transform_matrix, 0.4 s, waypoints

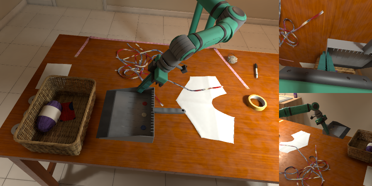R 573 352 161, 35 -35 -87, 70 71 0, 2. Camera 973 759 799, -45 -47 -76, -76 65 5
matrix: -0.615 0.705 0.355 0.573 0.613 0.710 -0.348 0.352 -0.497 0.004 -0.868 0.161; gripper: 0.002

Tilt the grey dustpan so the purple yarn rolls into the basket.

matrix: -0.612 0.704 0.360 0.541 0.617 0.710 -0.341 0.391 -0.495 0.013 -0.869 0.092; gripper: 0.000
